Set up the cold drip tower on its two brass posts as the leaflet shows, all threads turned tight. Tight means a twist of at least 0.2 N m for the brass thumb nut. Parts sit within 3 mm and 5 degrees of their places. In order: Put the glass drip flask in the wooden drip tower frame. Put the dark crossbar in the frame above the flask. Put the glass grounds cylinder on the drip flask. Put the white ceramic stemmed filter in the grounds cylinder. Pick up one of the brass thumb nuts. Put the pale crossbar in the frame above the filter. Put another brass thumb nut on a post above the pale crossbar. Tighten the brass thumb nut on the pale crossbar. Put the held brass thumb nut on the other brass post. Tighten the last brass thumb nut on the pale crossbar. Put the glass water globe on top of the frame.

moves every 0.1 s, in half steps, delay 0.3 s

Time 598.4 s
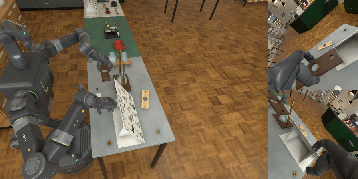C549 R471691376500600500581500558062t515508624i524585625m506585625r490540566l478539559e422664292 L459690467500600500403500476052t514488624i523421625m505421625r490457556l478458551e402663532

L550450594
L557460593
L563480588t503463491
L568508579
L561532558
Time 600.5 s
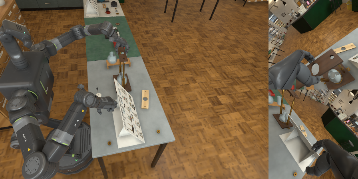C549 R471691377500600500581500558062t515508624i524585625m506585625r490540566l478539559e422664292 L485683505500600500403500476052t515488624i523421625m505421625r490457556l478458551e398664535

L499506498499504498500
L499510498
L500510500
L497510500500502500500
L497510500
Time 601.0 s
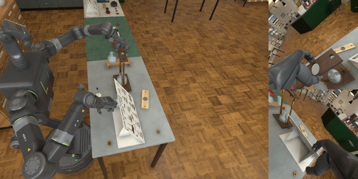C549 R471691377500600500581500558062t515508624i524585625m506585625r490540566l478539559e422664292 L485684504500600500403500477052t516488624i523421625m505421625r490457556l478458551e397665535

L497510500
L497510500
L497510500
L497510500
L497510500
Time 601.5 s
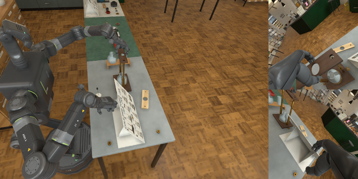C549 R471691377500600500581500558062t515508624i524585625m506585625r490540566l478539559e422664292 L485687504500600500402500478052t516488624i523421625m505421625r490457556l478458551e396666536

L497510500
L497510500
L497510500
L497510500
L499508498
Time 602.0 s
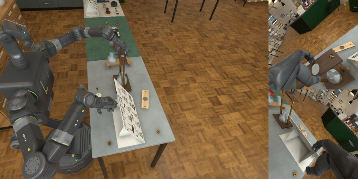C549 R471691377500600500581500558062t515508624i524585625m506585625r490540566l478539559e422664292 L485691504500600500402500478052t516488624i523421625m505421625r490457556l478458551e396667536

L499508498t502463490
hold
hold
hold
L497514500
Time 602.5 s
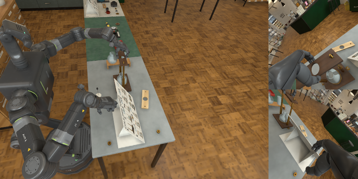C549 R471691377500600500581500558062t515508624i524585625m506585625r490540566l478539559e422664292 L485693504500600500402500478052t515488624i523421625m505421625r490457556l478458551e396669536

L497532500
L497554500
L497564500
L497574500
L497578500
L497576500e491524502
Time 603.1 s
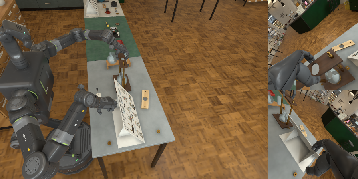C549 R471691377500600500581500558062t515508624i524585625m506585625r490540566l478539559e422664292 L485702504500600500402500478052t515488624i523421625m505421625r490457556l478458551e394673537

L497574500
L497568500
L497562500t501463490m501519494
L497546500
L499532498
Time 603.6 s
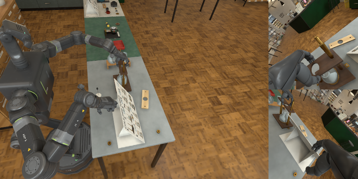C549 R471691377500600500581500558062t515508624i524585625m506585625r490540566l478539559e422664292 L485721504500600500402500478052t515488624i523421625m505421625r490457556l478458551e392679537

L499522498
L497520500
L497520500500500500500
L497518500
L497512500
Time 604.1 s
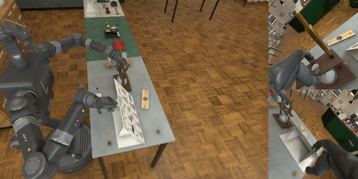C549 R471691377500600500581500558062t515508624i524585625m506585625r490540566l478539559e422664292 L485729504500600500402500478052t515488624i523421625m507421625r490457556l478458551e391683537

hold
hold
Lt501472495i499514498m499514497
Lt500490499i500505499m500505499
Lt500501500i500499500m500499500
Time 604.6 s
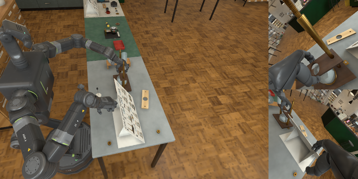C549 R471691377500600500581500558062t515508624i524585625m506585625r490540566l478539559e422664292 L485732504500600500402500478053t515488624i524421625m506421626r490457556l478458551e391684537

Lt500501500i500499500
Lt500501500i500499500m500499500
Lt500502500i500498500m500498500
Lt500506500i500495500m500495500r500501501l500501501
Lt500509500i500490500m500489500r500501502
Lt500511500i500486500m500486500r500502506l500501504
Lt500509500i500489500r500501504l500501503
Lt500505500i500495500l501501506
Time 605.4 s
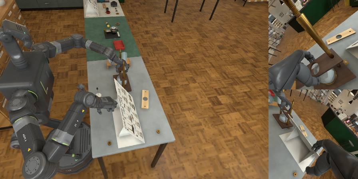C549 R471691377500600500581500558062t515508624i524585625m506585625r490540566l478539559e422664292 L485733504500600500402500478064t515494624i524415625m507415626r490458556l478459551e391684537

Lt500501500r500502503
Lr500502503l501501504
Lr500501503l500500502
Ll500500501
Lr500499501
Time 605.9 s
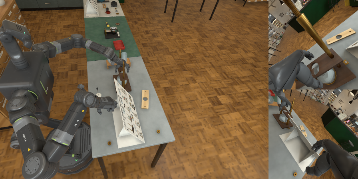C549 R471691377500600500581500558062t515508624i524585625m506585625r490540566l478539559e422664292 L485733504500600500402500478086t515504624i524403626m507403626r490461563l479461558e391684537

L499494498r500499501
L496478498r500499501
L489462493
L465448483500498500500
L436444467500496500500e473474520
L411438462500496500500e461470525
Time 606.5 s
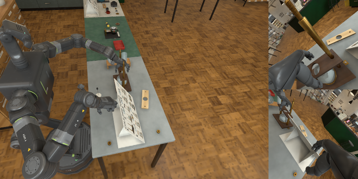C549 R471691377500600500581500558062t515508624i524585625m506585625r490540566l478539559e422664292 L485729504500600500402500478086t515504624i524403626m507403626r490460566l479461559e391683537

L402438467500494500500e458468525
L401434484500490500500
L404432507498486501500
L421432543500482503500
L442440574500478503500
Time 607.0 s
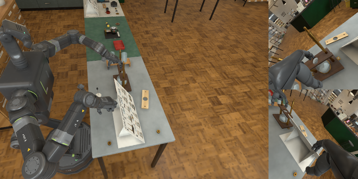C549 R471691376500600500581500558062t515508624i524585625m506585625r490540566l478539559e422664292 L466715497501600500404501473086t515504624i524403626m507403626r490460566l479461559e382677543

L470450601500478503500
L488462614498478501500
L508472619500480500500
L518482618500480500500
L528496615500480500500
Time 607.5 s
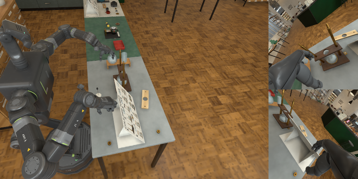C549 R471690377500600500581500558062t515508624i524585625m506585625r490540566l478539559e422664292 L454702518500600499410500456086t515504624i524403626m507403626r490460566l479461559e366670548

L534506612500480500500
L544520609503482500500e516502497
L550532604503484500500
L558544595502486499500
L562554587502488499500
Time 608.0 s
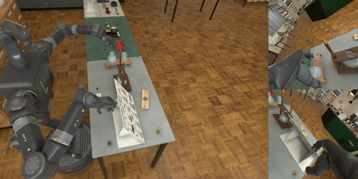C549 R471690377500600500581500558062t515508624i524585625m506585625r490540566l478539559e422664292 L462703545499600499418499443086t515504624i524403626m507403626r490460566l479461559e365670548

L567562577502488499500
L568568569502490499500
L568570560502490499500
L562570550
L547560534504494499500
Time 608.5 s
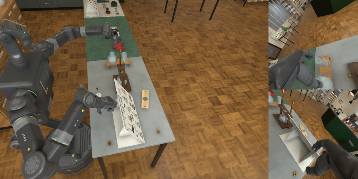C549 R471690377500600500581500558062t515508624i524585625m506585625r490540566l478539559e421664292 L476715564499600499424499435086t515504624i524403626m507403626r490460566l479461559e378675544

L529546520
L514524507
hold
hold
hold
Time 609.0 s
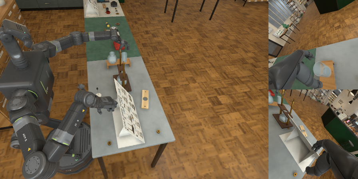C549 R471691377500600500581500558062t515508624i524585625m506585625r490540566l478539559e421664292 L486729572500600500426500432086t515504624i524403626m507403626r490460566l479461559e391679538

hold
hold
hold
L499496496
hold
hold
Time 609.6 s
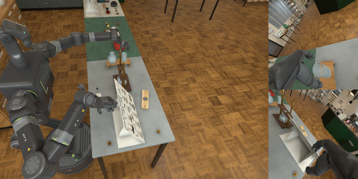C549 R471691377500600500581500558062t515508624i524585625m506585625r490540566l478539559e421664292 L486729572500600500426500432086t515504624i524403626m507403626r490460566l479461559e391680538

hold
L499508498t500495500i500504500m500505500
L500520497499500498500
L500532497t500495500i500504500m500505500
L502536499t500495500i500504500m500505500
L499534498t500495500i500504500m500505500
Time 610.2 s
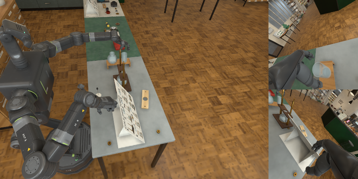C549 R471691377500600500581500558062t515508624i524585625m506585625r490540566l478539559e421664292 L486730572500600500426500432080t515501624i524405626m507406626r490460566l479461559e391680537

L497526500t500495500i500504500m500505500
L497512500t500496500i500504500m500505500e501498502
Lt500496500i500504500m500505500
Lt500496500i500504500m500505500
Lt500496500i500504500m500505500
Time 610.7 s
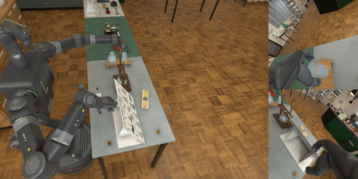C549 R471691377500600500581500558062t515508624i524585625m506585625r490540566l478539559e422664292 L487738572500600500426500432066t515493624i524412626m507413626r490460566l479461559e392683536

Lt500496500i500504500m500505500
Lt500496500i500504500m500500499
Lt500501500i500505500m500499500
Li500505500
Lt500499500i500500499m500501500
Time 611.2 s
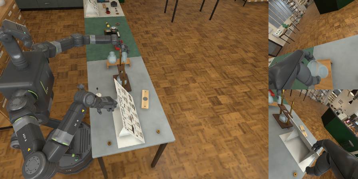C549 R471690377500600500581500558062t515508624i524585625m506585625r490540566l478539559e422664292 L487738572500600500426500432054t515488624i524419626m507419626r490460566l479461559e392683537

Lt500490499i500503499m500505499r500500499l500500499
Lt501481498i499507499m499508498r500500497l500500497
Lt501478497i499511499m499511498l501500497
Lr500500497
L497496500t501478496i499513498m500512497r500500497l501499498
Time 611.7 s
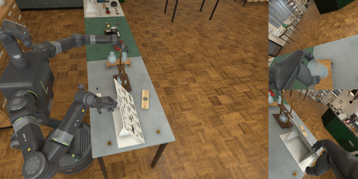C549 R471691377500600500581500558062t515508624i524585625m506585625r490540566l478539559e422664292 L487738572500600500426500432052t515487624i524421625m506420625r490460564l478461558e392683537

Ll500500498
Lr500500497l500500498
Li499512499m500511498l500500498
Lr500499497l500499498
hold
L499486498
